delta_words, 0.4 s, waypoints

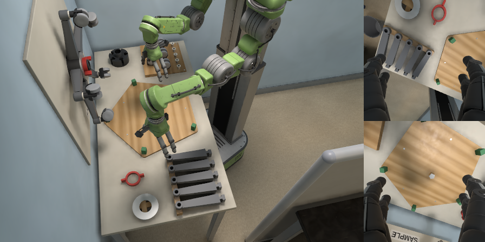R -130 989 995, 0 100 0, 63 0 -78, 126, tips 18 -74 147, 18 74 147, -18 74 147, -18 -74 147. L -85 947 562, 0 100 0, -63 0 78, 126, tips 18 74 147, 18 -74 147, -18 -74 147, -18 74 147. Base. Camera 1259, 1 82 57, 100 -1 0

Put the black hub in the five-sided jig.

R right 1 up 1 away 1 tipaway 0 L right 1 up 2 away 1 tipaway 0 B528495512
